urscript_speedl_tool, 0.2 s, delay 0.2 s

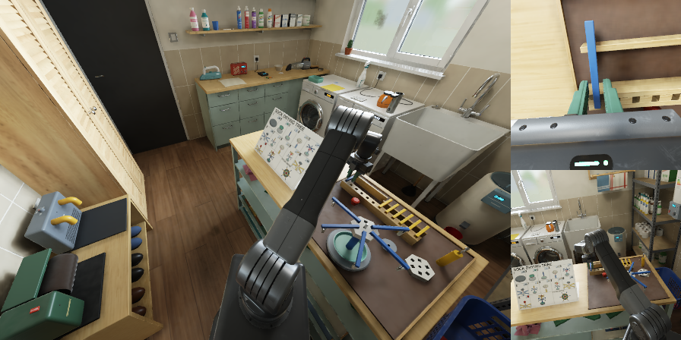R 498 653 651, 0 100 0, 47 0 -88, 21. Base. Camera 712, 0 68 74, 100 0 0

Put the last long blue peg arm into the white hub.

speedl(in_tool([0.000, 0.000, 0.000, 0.00, 0.00, 0.00]), a=5)
rq_move(255)
set_base([0.000, 0.000, 0.00])
